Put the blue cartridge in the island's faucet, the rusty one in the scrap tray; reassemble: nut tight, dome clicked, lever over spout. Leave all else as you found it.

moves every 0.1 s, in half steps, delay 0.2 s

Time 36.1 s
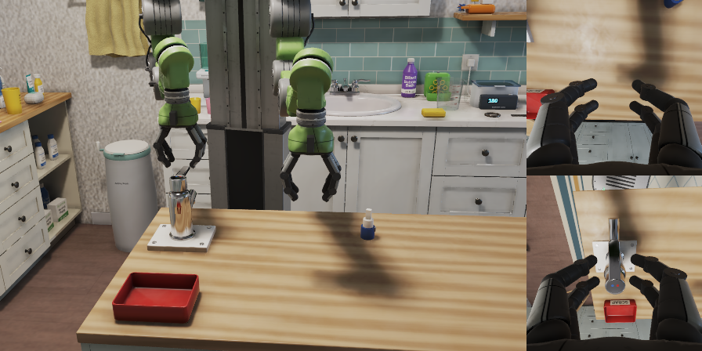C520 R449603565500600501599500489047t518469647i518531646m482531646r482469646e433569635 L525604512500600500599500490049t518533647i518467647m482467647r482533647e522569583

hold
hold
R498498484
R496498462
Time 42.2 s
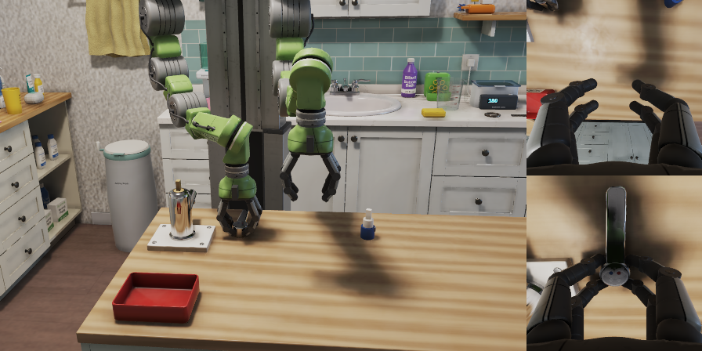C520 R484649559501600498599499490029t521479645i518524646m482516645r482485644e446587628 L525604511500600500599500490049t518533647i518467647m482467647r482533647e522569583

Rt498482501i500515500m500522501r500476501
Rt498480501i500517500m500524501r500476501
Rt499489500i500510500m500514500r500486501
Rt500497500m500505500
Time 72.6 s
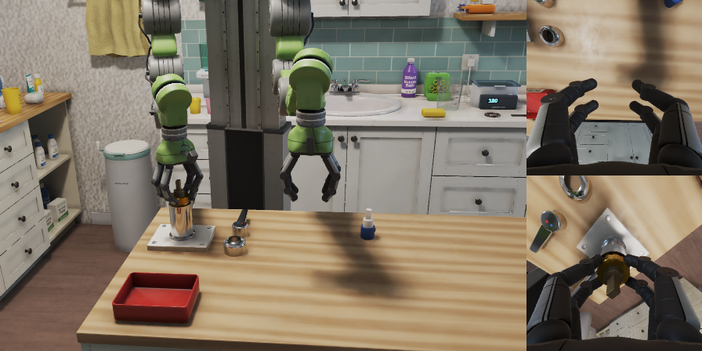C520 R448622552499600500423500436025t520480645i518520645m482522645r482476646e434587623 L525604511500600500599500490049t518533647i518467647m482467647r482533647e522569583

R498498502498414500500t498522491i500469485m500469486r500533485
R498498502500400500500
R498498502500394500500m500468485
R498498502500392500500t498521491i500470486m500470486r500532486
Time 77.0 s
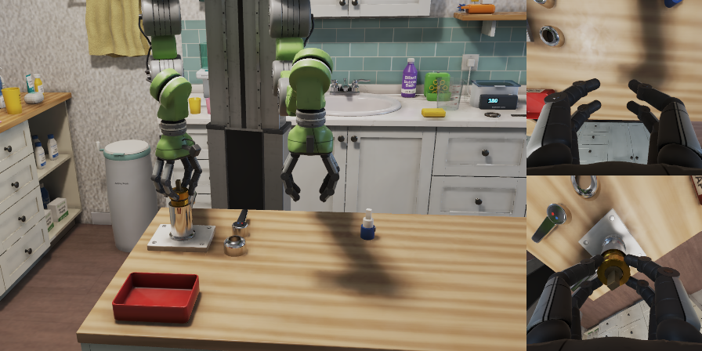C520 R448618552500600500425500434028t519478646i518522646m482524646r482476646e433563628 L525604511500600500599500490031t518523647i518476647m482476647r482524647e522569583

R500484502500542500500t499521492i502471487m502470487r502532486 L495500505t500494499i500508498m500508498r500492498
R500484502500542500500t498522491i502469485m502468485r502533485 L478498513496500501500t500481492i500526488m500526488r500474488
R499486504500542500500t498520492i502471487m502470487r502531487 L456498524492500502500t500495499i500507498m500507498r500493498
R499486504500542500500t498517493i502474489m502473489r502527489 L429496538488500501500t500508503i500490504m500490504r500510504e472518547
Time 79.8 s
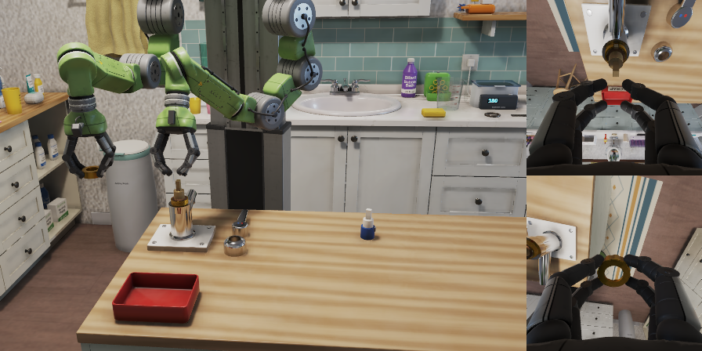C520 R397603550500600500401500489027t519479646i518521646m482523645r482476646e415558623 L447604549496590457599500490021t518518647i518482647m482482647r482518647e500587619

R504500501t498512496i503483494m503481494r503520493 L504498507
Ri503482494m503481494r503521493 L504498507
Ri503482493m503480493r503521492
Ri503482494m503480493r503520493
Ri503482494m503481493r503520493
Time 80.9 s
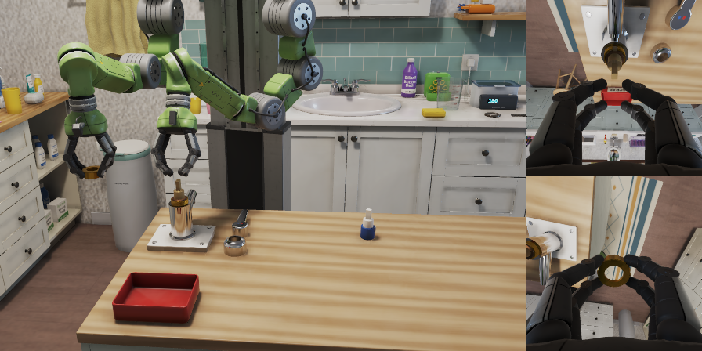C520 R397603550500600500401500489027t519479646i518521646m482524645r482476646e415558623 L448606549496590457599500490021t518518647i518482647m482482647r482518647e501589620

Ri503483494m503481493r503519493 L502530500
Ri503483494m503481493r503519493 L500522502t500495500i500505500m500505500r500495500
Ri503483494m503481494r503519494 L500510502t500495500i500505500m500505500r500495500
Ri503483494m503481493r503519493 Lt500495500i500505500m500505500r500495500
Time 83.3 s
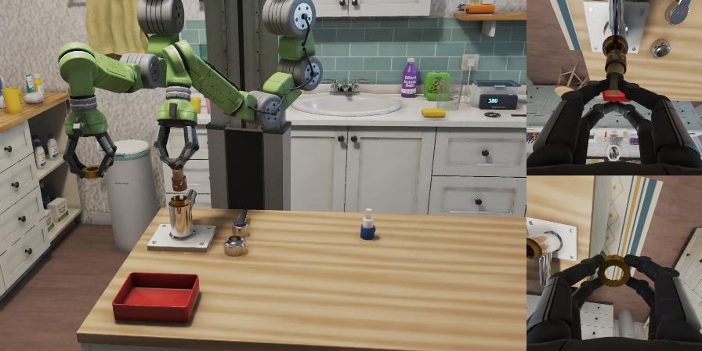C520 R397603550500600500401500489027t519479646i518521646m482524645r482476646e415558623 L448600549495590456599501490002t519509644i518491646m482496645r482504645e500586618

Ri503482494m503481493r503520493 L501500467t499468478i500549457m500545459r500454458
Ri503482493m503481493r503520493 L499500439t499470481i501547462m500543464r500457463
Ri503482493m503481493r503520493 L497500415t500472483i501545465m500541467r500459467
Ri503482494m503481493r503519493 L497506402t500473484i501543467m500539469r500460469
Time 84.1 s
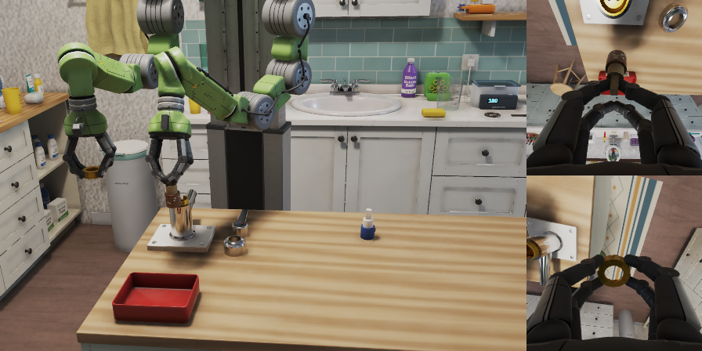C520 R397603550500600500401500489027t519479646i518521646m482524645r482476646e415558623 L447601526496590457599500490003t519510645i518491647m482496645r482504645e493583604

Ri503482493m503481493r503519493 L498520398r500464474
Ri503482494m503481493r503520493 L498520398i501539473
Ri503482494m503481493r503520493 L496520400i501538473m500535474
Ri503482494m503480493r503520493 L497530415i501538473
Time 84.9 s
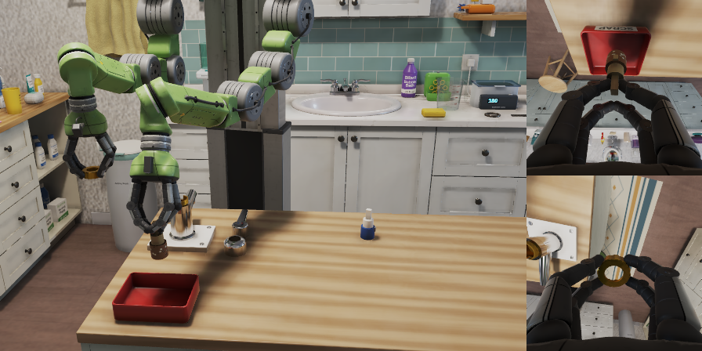C520 R397603550500600500401500489027t519479646i518521646m482523645r482476646e415558623 L445614484496590457599500490003t519510645i518491647m482495645r482505645e486569577

Ri503482494m503481493r503520493 L500516502
Ri503482493m503481493r503520493 L500506502
Ri503482493m503481493r503520493
Ri503482493m503481493r503519493 Lt499476486i501538473m500535475r500465475
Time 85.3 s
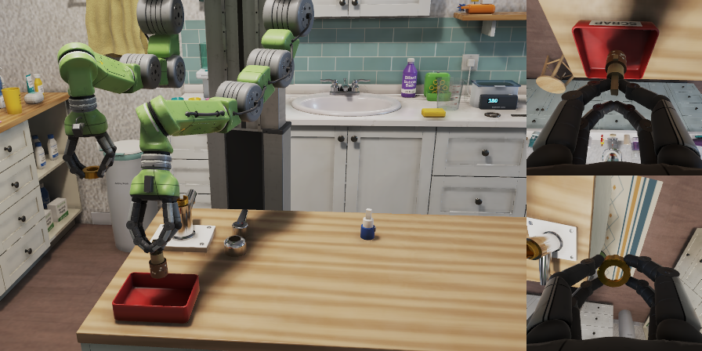C520 R397603550500600500401500489027t519479646i518521646m482524645r482476646e415558623 L445619482495590457599500490003t519510645i518491647m482495645r482505645e486570577

Ri503482494m503481493r503520493 L500500502
Ri503482494m503480493r503520493 Li501538474e497508497
Ri503482494m503480493r503520493 L502514502500500502500i501538474
Ri503482493m503480493r503520493 L506536501503500505500i501538473
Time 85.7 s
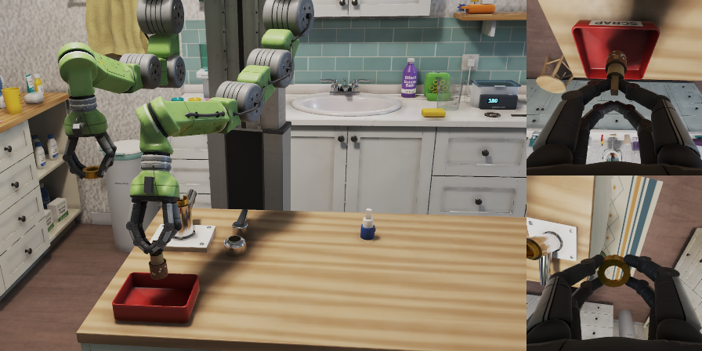C520 R397603550500600500401500489027t519479646i518521646m482523645r482476646e415558623 L445619482495590457599500490003t518510645i518491647m482495645r482505645e486570577

Ri503482493m503481493r503520493 L508550498504500507500
Ri503482494m503481493r503520493 L506556501
Ri503482494m503481493r503520493 L502548502
Ri503482494m503481493r503520493 L501536504t500477487i501536475m500534476r500466476
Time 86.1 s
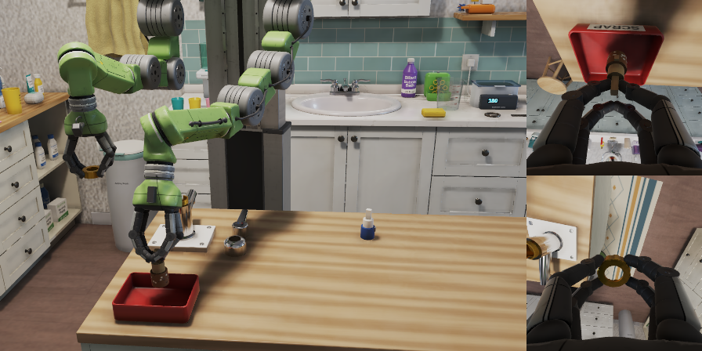C520 R397603550500600500401500489027t519479646i518521646m482523645r482476646e415558623 L446627482492591458599504490003t518510645i518491647m482495645r482505645e488573576

Ri503482493m503481493r503520493 L501522504t500488495i501519491m500518491r500482491
Ri503482493m503481493r503520493 Lt500501500i500501500m500501500r500499500
Ri503482493m503481493r503519493 L500504502i500499500m500499500r500501500
Ri503482494m503481493r503520493 Lt500501499i500499499m500499499r500501499
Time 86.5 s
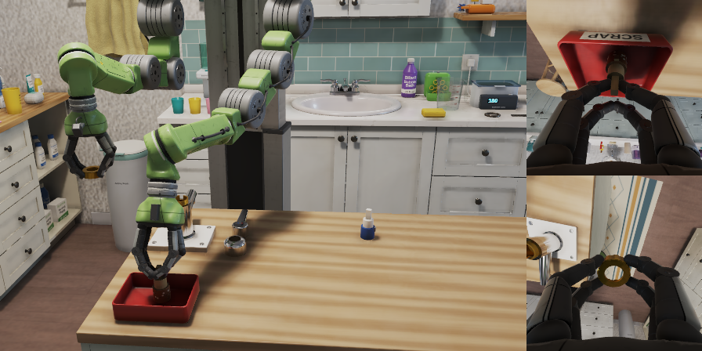C520 R397603550500600500401500489027t519479646i518521646m482524645r482476646e415558623 L446633482492591458599504490004t518511646i518491647m482495646r482505646e488574576

Ri503482494m503480493r503520493 Lt500501500i500498500m500499499r500501499
Ri503482494m503480493r503520493 Lt500502500i500497500m500498500r500502500
Ri503482493m503480493r503520493 Lt500510500i500488500m500488500r500512500
Ri503482493m503481493r503520493 Lt500513500i500485500m500487500r500513500
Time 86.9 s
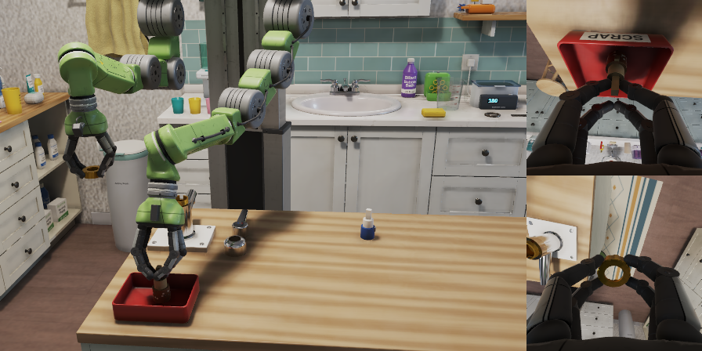C520 R397603550500600500401500489027t519479646i518521646m482523645r482476646e415558623 L446634482492591458599504490008t518513646i518489646m482492646r482508646e487574576

Ri503482493m503481493r503519493 Lt500508501i500486501m500489501r500512501
Ri503482494m503481493r503520493 Lt500501501i500496500m500494501
Ri503482494m503480493r503520493 Li500501500
Ri503482494m503480493r503520493 Lm500498500r500501500
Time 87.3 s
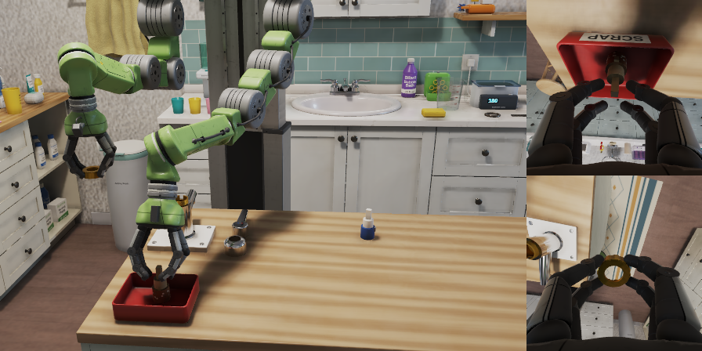C520 R397603550500600500401500489027t519479646i518521646m482523645r482476646e415558623 L446634482492591458599504490033t518525646i518475647m482480646r482520646e488574576

Ri503482493m503480493r503520493 Li500502500
Ri503482493m503481493r503520493
Ri503482493m503481493r503519493
Ri503482494m503481493r503519493 L500484502
Ri503482494m503480493r503520493 L500460502
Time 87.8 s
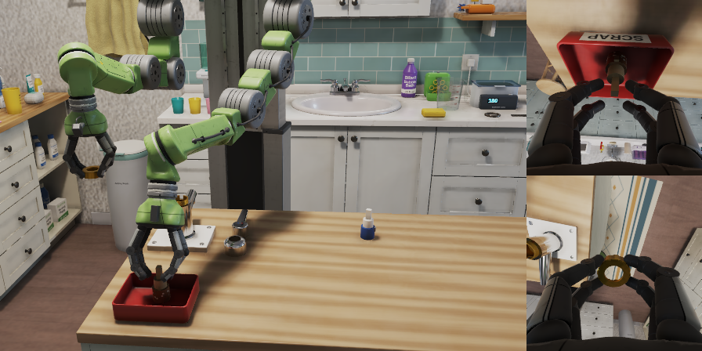C520 R397603550500600500401500489027t519479646i518521646m482523645r482476646e415558623 L446634482492591458599504490029t518523647i518478646m482478647r482522647e488574576

Ri503482494m503480493r503520493 L510446508502504500500
Ri503482493m503480493r503520493 L526446517504512499500t500499500r500499500
Ri503482493m503480493r503520493 L552460531506524499500i500501500m500502500r500498500
Ri503482493m503481493r503520493 L576480547508536498500t500491497i500512496m500512496r500487496
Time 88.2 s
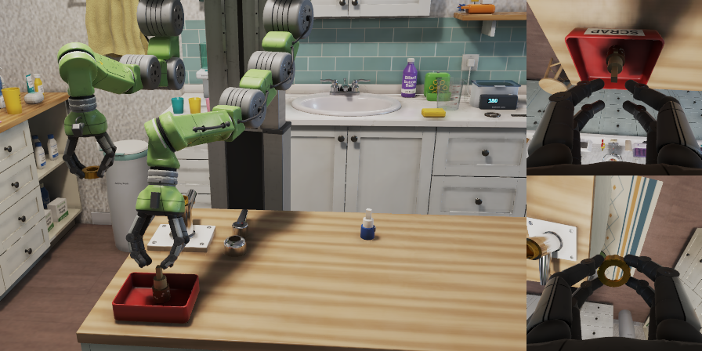C520 R397603550500600500401500489027t519479646i518521646m482523645r482476646e415558623 L448624484491591460599504486029t518522647i518478646m482478647r482522647e489574577

Ri503482494m503481493r503520493 L592496555509542496500t500497500i500502500m500503500r500498500
Ri503482494m503481493r503520493 L599500558509546496500t500494498i500509497m500509497r500491497
Ri503482494m503480493r503520493 L599502560511548493500t500485495i500520492m500520492r500480491
Ri503482493m503480493r503520493 L599502560511548493500t500502501i500498501m500497501r500503501
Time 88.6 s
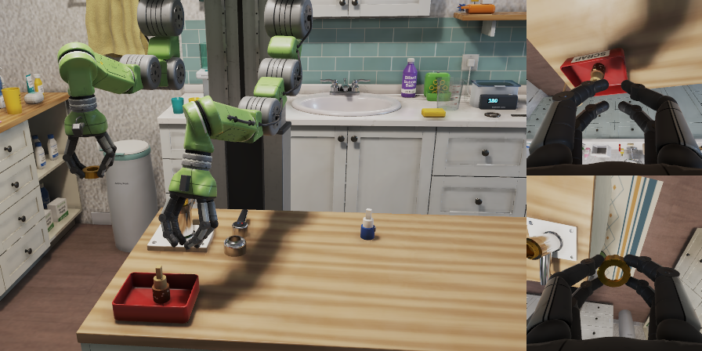C520 R398603550500600500401500489027t519479646i518521646m482523645r482476646e415558623 L465621494482593468591503459017t518517646i518484645m482484645r482515645e501582585

Ri503482493m503481493r503520493 L597502560508546492500i500492504
Ri503482493m503481493r503519493 L597502560508546492500m500489504
Ri503482494m503481493r503519493 L597500560508548490500r500506502
Ri503482494m503480493r503520493 L597500560508548490500
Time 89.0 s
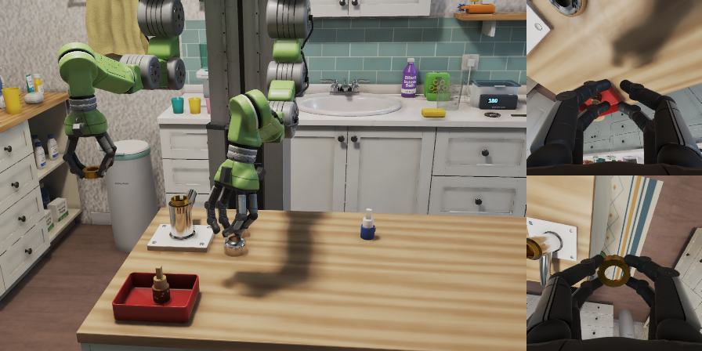C520 R397603550500600500401500489027t519479646i518521646m482523645r482476646e415558623 L486621507478596481572502431018t518518646i518484646m482483646r482516646e512586592

Ri503482494m503480493r503520493 L597502560508548490500i500499500
Ri503482493m503480493r503520493 L597502560508548488500
Ri503482493m503480493r503520493 L597502560506546488500
Ri503482493m503481493r503520493 L596502561504546489500
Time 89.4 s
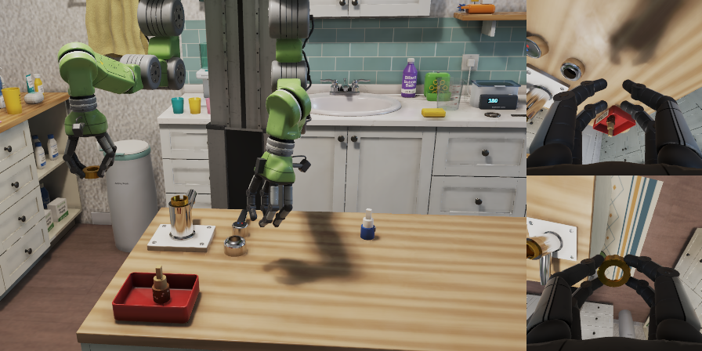C520 R398603550500600500401500489027t519479646i518521646m482523645r482476646e415558623 L503621518480597491549502413021t518519647i518482647m482482646r482518647e518585596

Ri503482494m503481493r503520493 L596502563504548489500
Ri503482494m503480493r503520493 L598502562503548487500
Ri503482494m503480493r503520493 L598502562501548487500
Ri503482493m503480493r503520493 L596502563501548487500
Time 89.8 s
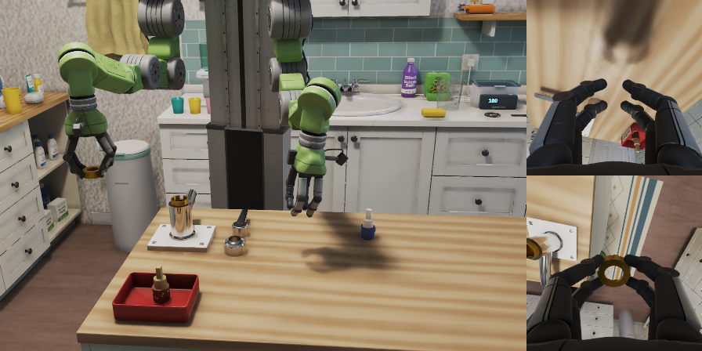C520 R398603550500600500401500489027t519479646i518521646m482523645r482476646e415558623 L523621531485599498517501401021t518519647i518482647m482482646r482518647e523581604

Ri503482493m503481493r503520493 L596502563499546488500
Ri503482494m503481493r503519493 L598502562499546488500
Ri503482494m503481493r503519493 L591502560499546488500e508492535
Ri503482494m503480493r503520493 L584502555498542490500e505502530
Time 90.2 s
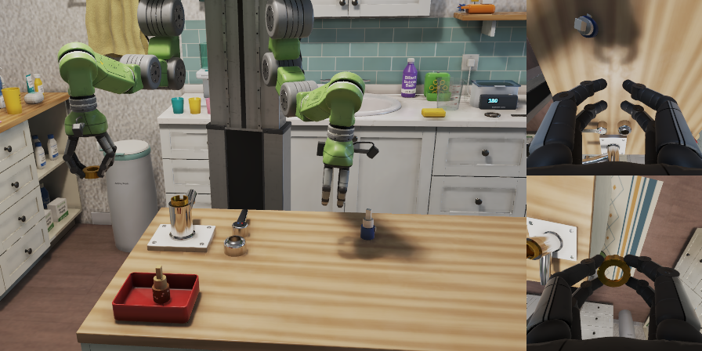C520 R398603550500600500401500489027t519479646i518521646m482523645r482476646e415558623 L546621545494600501479500402021t518519647i518482647m482482646r482518647e526576615

Ri503482493m503480493r503520493 L563508541498530492500e503508522
Ri503482493m503480493r503520493 L539518526499518494500
Ri503482493m503481493r503520493 L520520514
Ri503482494m503481493r503520493 L508514506500504498500
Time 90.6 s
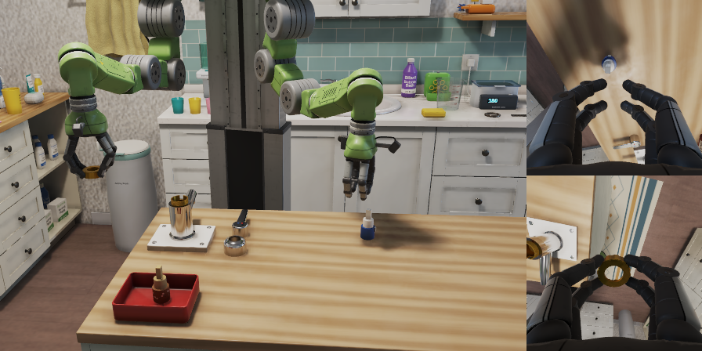C520 R398603550500600500401500489027t519479646i518521646m482523645r482476646e415559623 L559621553499600500459500409021t518519647i518482647m482482646r482518647e527577620

Ri503482494m503480493r503520493
Ri503482494m503480493r503520493
Ri503482493m503480493r503520493
Ri503482493m503481493r503520493
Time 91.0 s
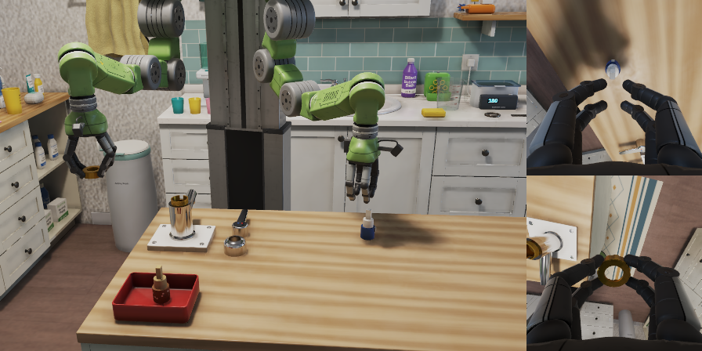C520 R398603550500600500401500489027t519479646i518521646m482523645r482476646e415559623 L561624554500600500456500410021t518519647i518482647m482482646r482518647e527579621

Ri503482494m503481493r503519493
Ri503482494m503481493r503519493
Ri503482494m503480493r503520493
Ri503482493m503480493r503520493
Ri503482493m503480493r503520493 L498502502
Ri503482493m503481493r503520493
Ri503482494m503481493r503520493
Ri503482494m503480493r503520493
Ri503482494m503480493r503520493 L500504502
Ri503482493m503480493r503520493 L503518503
Ri503482493m503481493r503520493 L505532505
Ri503482493m503481493r503519493 L503542505
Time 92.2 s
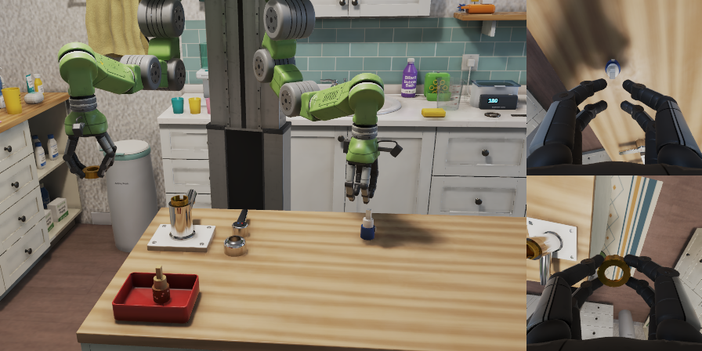C520 R398603550500600500401500489027t519479646i518521646m482523645r482476646e415559623 L561625554500600500456500410021t518519647i518482647m482482646r482518647e527580621

Ri503482494m503481493r503519493 L501544504t500497500i500504500m500502500r500497500
Ri503482494m503480493r503520493 L501540504t500495500i500505500m500504500r500495500
Ri503482494m503480493r503520493 L501530504500500500500i500505500r500495500
Ri503482493m503480493r503520493 L500516502t501495500i500505500m500504500r500495500
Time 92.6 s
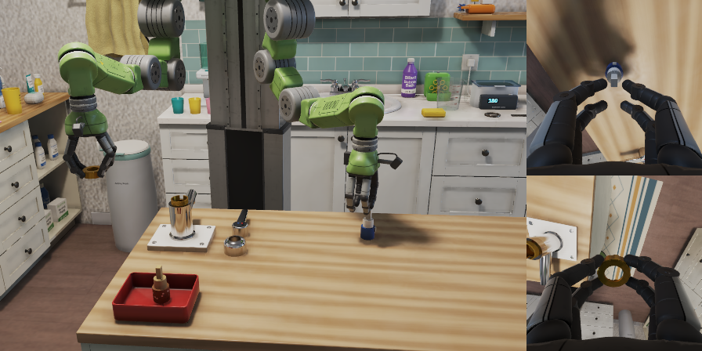C520 R398603550500600500401500489027t519479646i518521646m482523645r482476646e415559623 L561633555500600500456500410018t518517647i518483647m482483646r482517647e526583622

Ri504482493m503480493r503520493 Lt501495500i500505500m500504500r500495500
Ri504482493m503481493r503520493 Lt500495500i500505500m500504500r500495500
Ri504482494m503481493r503520493 Lt499500500i500501500m500504501r500495500
Ri504482494m503480493r503520493 Lt500501499m500504500r500495500
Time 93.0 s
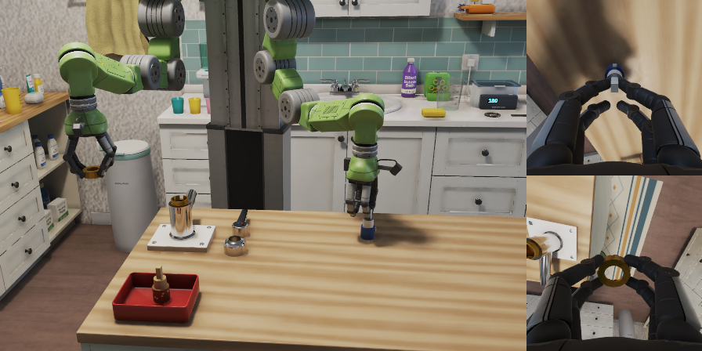C520 R398603550500600500401500489027t519479646i518521646m482523645r482476646e415559623 L561636555500600500456500410007t519512647i518488647m482488646r482510647e526585622

Ri504482494m503480493r503520493 Lm500505500r500495500
Ri504482493m503480493r503520493 Lm500506500
Ri504482493m503481493r504520493 Lt500492497i500512495m500510495r500491495
Ri504482494m503481493r504519493 L500498502t500483493i500524488m500521488r500479487
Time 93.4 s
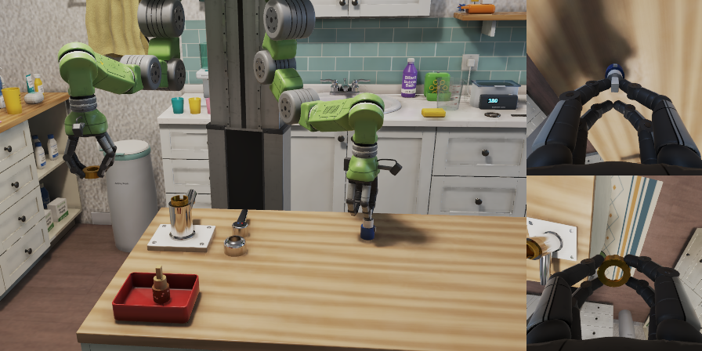C520 R398603550500600500401500489027t519479646i518521646m482523645r482476646e415559623 L561636555500600500456500410009t518513646i518488647m482492647r482506647e526585623

Ri504482494m503481493r504519493 L500484502t500476488i500534479m500531479r500469478
Ri504482494m503480493r504520493 L500470502t500476487i500534478m500531479r500469478
Ri504482493m503480493r504520493 L500458502r500469479
Ri504482493m503480493r504520493 L500452502
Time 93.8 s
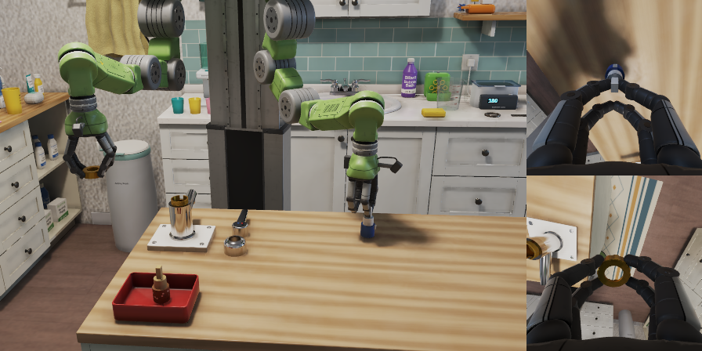C520 R398603550500600500401500489027t519479646i518521646m482523645r482476646e415559623 L561632555500600500456500410004t519510646i518490646m482494645r482504645e526583622

Ri504482493m504481493r504520493 L498458502
Ri504482494m504481493r504519493 L498470502
Ri504482494m504480493r504520493 L500486502
Ri504482494m504480493r504520493
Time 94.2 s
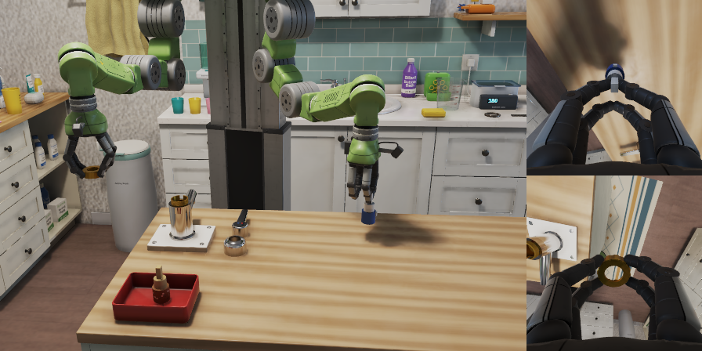C520 R398603550500600500401500489027t519479646i518521646m482523645r482476646e415559623 L561623555500600500456500410004t519510646i518490646m482494645r482504645e527579622

Ri504482493m504480493r504520493
Ri504482493m504480493r504520493
Ri504482493m504481493r504519493 L496500499500498500500
Ri504482494m504481493r504519493 L477498491500490500500
Ri504482494m504480493r504520493 L457494481500478500500
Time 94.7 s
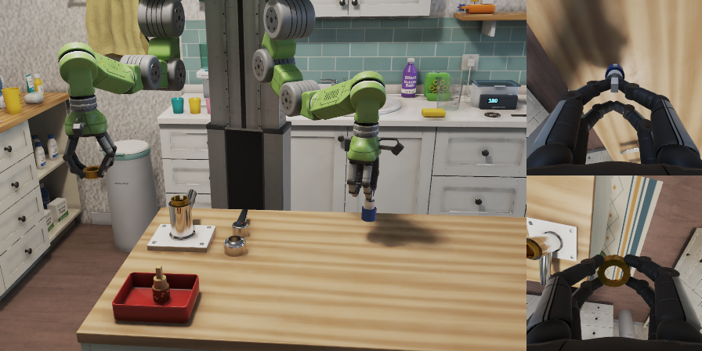C520 R398603550500600500401500489027t519479646i518521646m482523645r482476646e415559623 L561623555500600500456500410004t519510646i518490646m482494645r482504645e527578621

Ri504482494m504480493r504520493 L434492470500466500500
Ri504482493m504480493r504520493 L416488462500456500500
Ri504482493m504480493r504520493 L406488457500452500500
Ri504482493m504480493r504520493 L406488457500452502500e487494470
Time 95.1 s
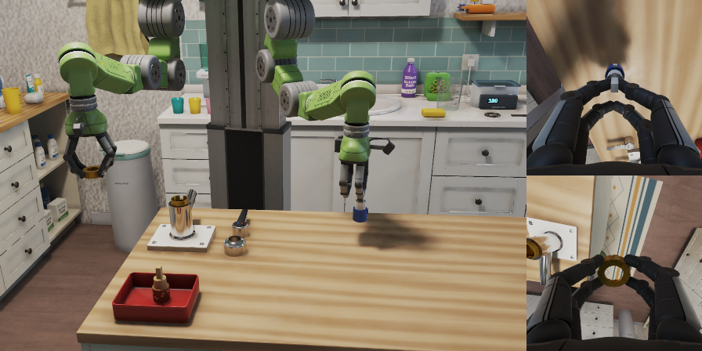C520 R398603550500600500401500489027t519479646i518521646m482523645r482476646e415559623 L551622550500600501474501403004t519510646i518490646m482494645r482504645e525579619

Ri504482494m504480493r504520493 L406486457500452502500e484488467
Ri504482494m504480493r504520493 L407486459500450502500e482486465
Ri504482494m504480493r504520493 L406484464498450500500e478486466
Ri504482494m504480493r504520493 L405482468498450500500e476484466
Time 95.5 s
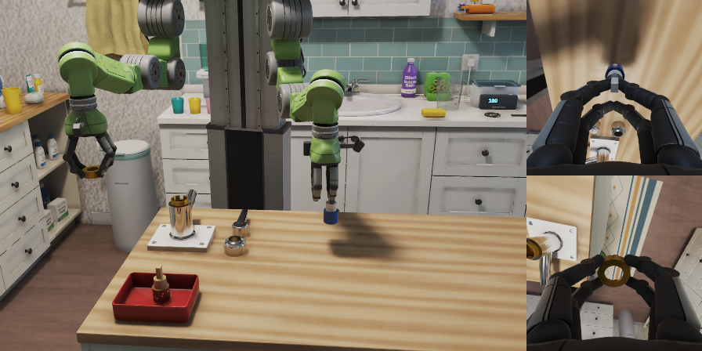C520 R398603550500600500401500489027t519479646i518521646m482523645r482476646e415558623 L531619540500600502509501400004t519510646i518490646m482494645r482504645e522578612

Ri504482493m504480493r504519493e500500500 L402480475500450502500e473480471
Ri504482493m504481493r504519493 L400478481500448502500
Ri504483494m504481493r504519494 L399474490498448502500
Ri504482494m504480493r504520493 L401474496498448502500
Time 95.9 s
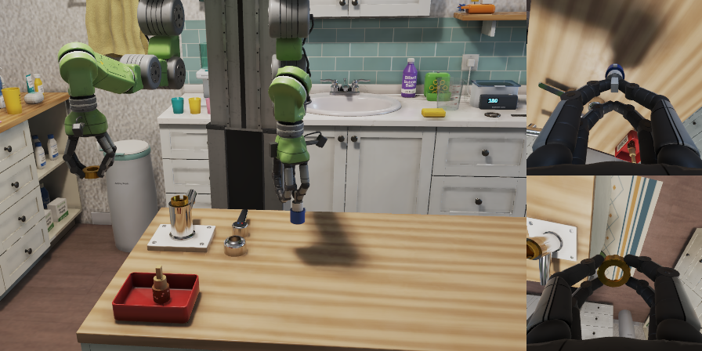C520 R398603550500600500401500489027t519479646i518521646m482523645r482476646e415558623 L513615534500600502540501408003t519510646i518490646m482494645r482504645e518575607

Ri504482494m504480493r504520493 L402472499500448502500
Ri504482494m504480493r504520493 L400470504500450502500
Ri504482493m504480493r504520493 L401470508500450502500
Ri504482493m504480493r504520493 L402472512500452500500
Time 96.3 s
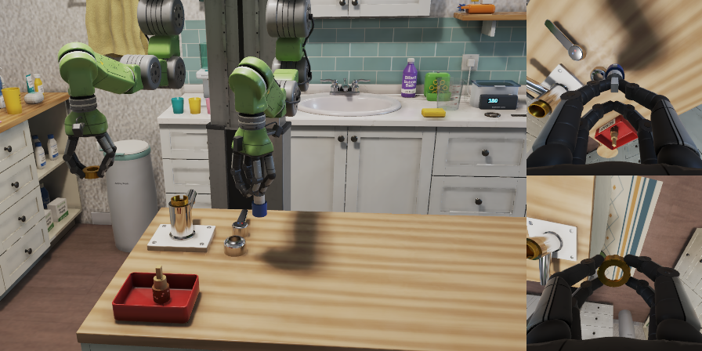C520 R398603550500600500401500489027t519479646i518521646m482523645r482476646e415558623 L489609532499600501575502433003t519510646i518490646m482494645r482504645e508573600

Ri504482494m504481493r504519493 L402476522500454502500
Ri504483494m504481493r504519493 L405478535500458502500
Ri504482494m504480493r504520493 L410484549500462502500
Ri504482494m504480493r504520493 L418488555500466502500
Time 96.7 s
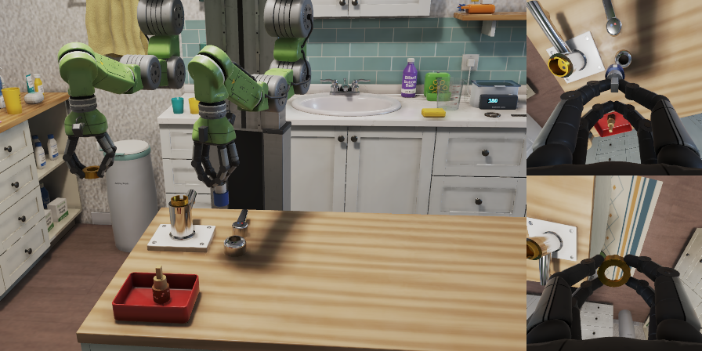C520 R397603550500600500401500489027t519478646i518521646m482523645r482476646e415558623 L470604534499600501591501459003t519510646i518490646m482494645r482504645e502569599

Ri504482494m504480493r504520493 L430492553500472502500
Ri504482493m504480493r504520493 L446496541500478502500
Ri504482493m504480493r504519493 L467510526500488502500
Ri504482494m504481493r504519493 L483518514500494500500
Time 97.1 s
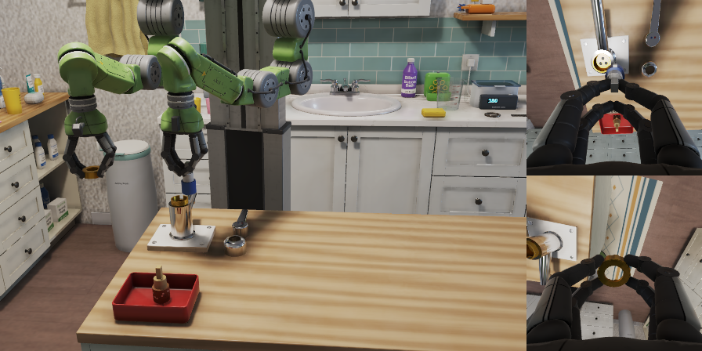C520 R397603550500600500401500489027t519479646i518521646m482523645r482476646e415558623 L451600546498600501599502485003t519510646i518490646m482494645r482504645e494567603

Ri504483494m504481493r504519493 L495516505
Ri504482494m504480493r504520493 L498508502
Ri504482494m504480493r504520493 L500504502500500502500
Ri504482494m504480493r504520493
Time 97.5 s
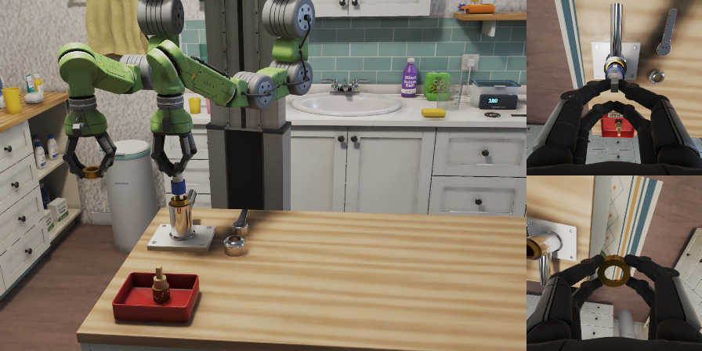C520 R397603550500600500401500489027t519479646i518521646m482523645r482476646e415558623 L447603548498600500599502489003t519510646i518490646m482494645r482504645e493569603

Ri504482494m504480493r504520493
Ri504482494m504480493r504519493
Ri504483494m504481493r504519493 L502502502
Ri504483494m504481493r504519494 L503508503
Ri504483494m504481493r504519494 L503514503
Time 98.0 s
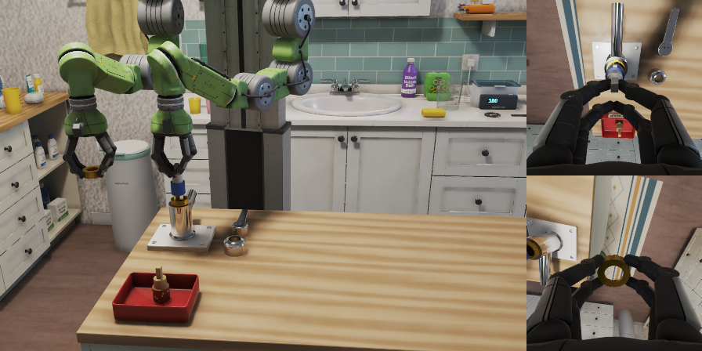C520 R397603550500600500401500489027t519479646i518521646m482523645r482476646e415558623 L447603548498600501599502489003t519510646i518490646m482494645r482504645e494570603

Ri504482494m504480493r504519493 L502516502e502504500
Ri504482494m504480493r504519493 L502516502e502500500
Ri504482494m504481493r504519493 L500516502e502502500
Ri504483494m504481493r504519493 L500514502500500500500e500504498
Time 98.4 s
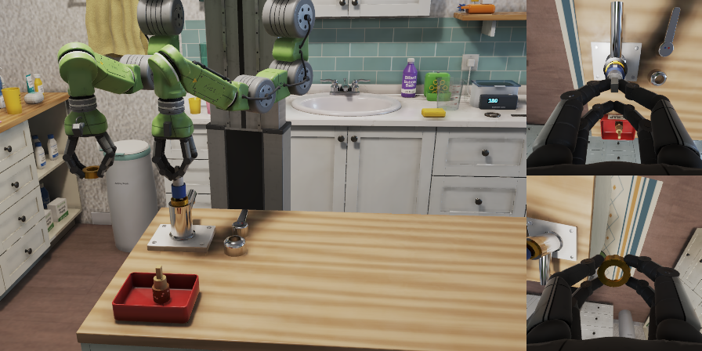C520 R397603550500600500401500489027t519478646i518521646m482523645r482476646e415558623 L447606548498600501599502489003t519510646i518490646m482494645r482504645e494571604

Ri504483493m504481493r504519493 L500508502e500500498
Ri504482493m504481493r504519493 Le500500498
Ri504482494m504480493r504520493
Ri504482494m504480493r504520493
